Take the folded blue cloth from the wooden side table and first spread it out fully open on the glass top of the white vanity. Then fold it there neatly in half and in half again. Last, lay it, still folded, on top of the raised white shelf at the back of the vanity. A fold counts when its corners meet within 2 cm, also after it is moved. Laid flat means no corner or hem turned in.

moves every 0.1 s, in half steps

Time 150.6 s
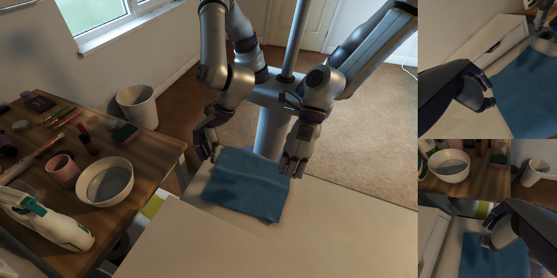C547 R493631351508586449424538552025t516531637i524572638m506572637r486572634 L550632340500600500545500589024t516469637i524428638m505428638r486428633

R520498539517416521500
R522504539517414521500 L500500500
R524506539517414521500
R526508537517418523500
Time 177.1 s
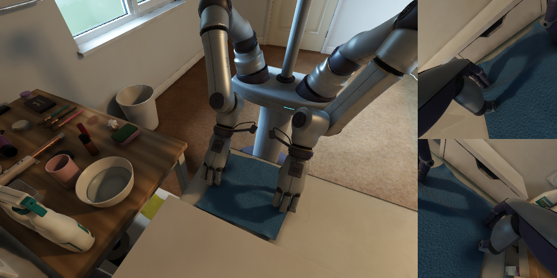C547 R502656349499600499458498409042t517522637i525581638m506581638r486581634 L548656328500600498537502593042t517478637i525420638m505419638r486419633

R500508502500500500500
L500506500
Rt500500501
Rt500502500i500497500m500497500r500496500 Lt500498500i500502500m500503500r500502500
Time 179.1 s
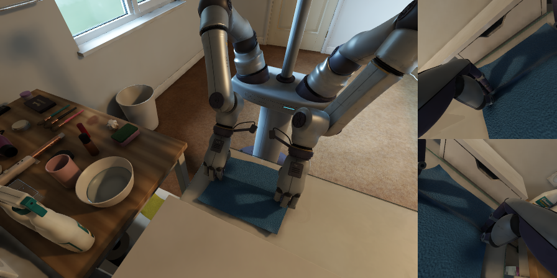C547 R501656349499600499458498409002t517539638i523558639m506556638r488553634 L548656328499600499537501593004t516463637i523442638m505444638r487440633

Rt500508498m500498499 Lt500494500i500505500m500504500r500504500
Rt502520493i499487495m500494497 Lt500493499i500505499m500503500r500504500
Rt503531487i498480492m500490495 Lt500492499i500505499r500504500
Rt503532486i498479491m500490495 Lt500493499r500504500
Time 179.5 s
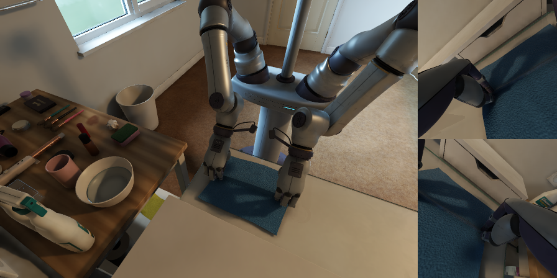C547 R501656349499600498458498409000t517542637i523555638m506553638r488553634 L548656328499600499537501593000t516461638i523444638m506447639r488445633

Lt501485496i499507498m500504498r500503500
Lt503474490i499514494m500508496
Lt504465485i498519491m500511494
R500500502 L502500500t504466485
R502476504 L502476502500502500500
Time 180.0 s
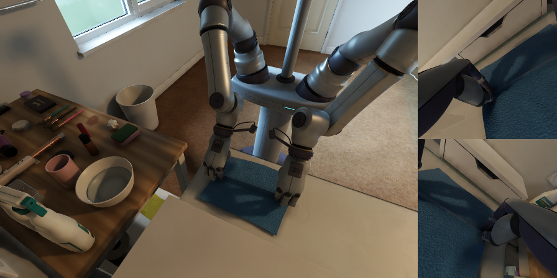C547 R501656349499600499458498409000t517542637i523555638m505553638r488553634 L548656328500600499537501593000t516459638i523445638m505446639r488447633

R502446504500504500500 L500448502500504500500
R502422506502504500500 L500424500502504500500
R506416508502504498500 L502414500502504498500
R509408516502504498500 L505406510502504498500
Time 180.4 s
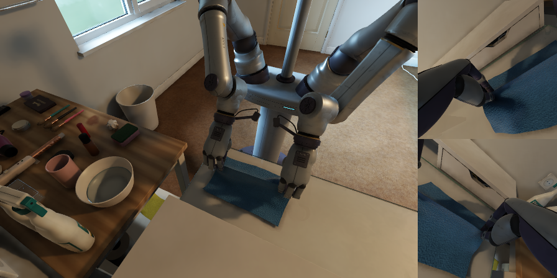C547 R502641350499600499455499411000t517542637i523555638m506553638r488553634 L548642328500600499540501592000t516459638i523445638m505446639r488447633

R515414527504504496500 L513412523504504498500
R524424549510502495500 L524424545510502495500
R535438568516500493500 L535440566516500493500
R542452580516500491500 L542454580518500491500
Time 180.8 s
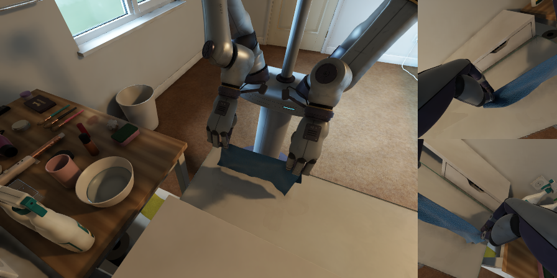C547 R507624361503600506453506412000t517542637i523555638m505553638r488553634 L553625338502600506542493591000t517459638i523445638m506446639r488447633

R544470582516500491500 L544472584516500491500
R542488582516500491500 L542490584514500491500
R540504580514500493500 L542504578514500493500
R535520570512500493500 L537520570512500493500
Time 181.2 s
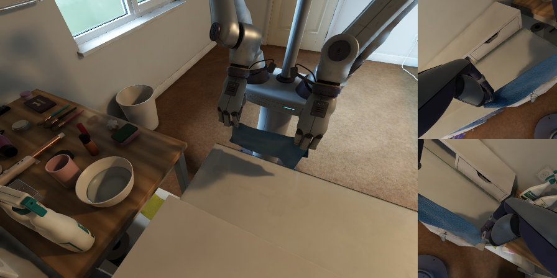C547 R517621379508598517454519413000t517542637i523555638m506553638r488553634 L562621356507598517541481589000t517459638i523445638m506446639r488447633

R531532558512500493500 L529534558512500493500
R518544535510500495500 L516546533510500495500
R505552510506500496500 L505554510
R491550486504500498500 L493550486504500498500
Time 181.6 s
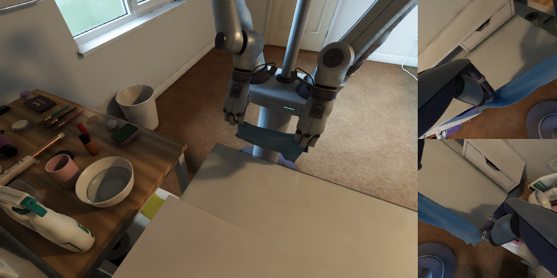C547 R521629387512596523455526415000t517542637i523556638m506553638r488553634 L566630364511597524540474588000t517459638i523445638m505446639r488447633

R482538467504500498500 L482538465506500498500
R474526451504500498500 L474526451
R471518442 L471518442502500498500
R469518438502500498500 L469518438502500498500
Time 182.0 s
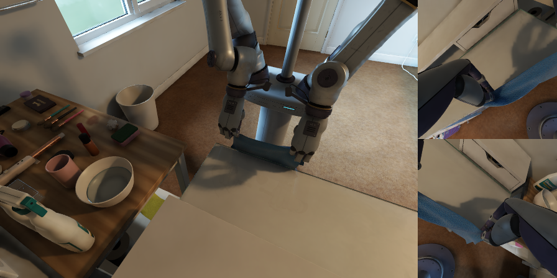C547 R516636378514596526455529415000t517542637i523556638m506553638r488553634 L561637355512596527540470587000t517459638i523445638m506446639r488447633

R467522438504500498500 L467520436504500498500
R467526438504500498500 L469522436504500498500
R465528436504500498500 L467526436504500498500
R469530438504500498500 L469530438504500498500
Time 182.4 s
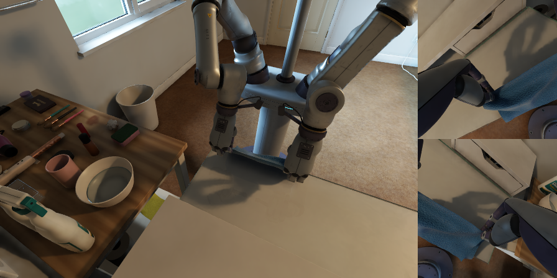C547 R509641364515594530456533417000t517542637i523556638m505553638r488553634 L554642341513594530539467586000t517459638i523445638m505446639r488447633

R469534440502500498500 L471532440502500498500
R473536447502500498500 L475534447502500498500
R474538451502500498500 L474536451502500498500
R474538453502500498500 L474536451502500498500
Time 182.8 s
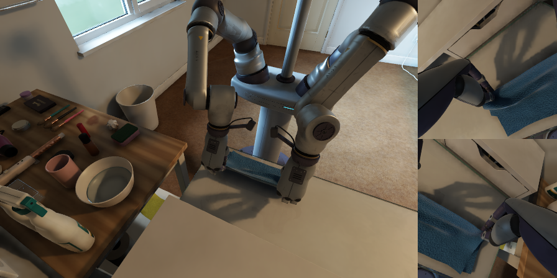C547 R503649352517593532457537418000t517542637i523556638m505553638r488553634 L548650329515593533539464585000t517459638i523445638m506446639r488447633

R476530455502500500500 L476530455502500498500
R478520459 L478520457
R482512465 L482510465
R489506479 L489504477
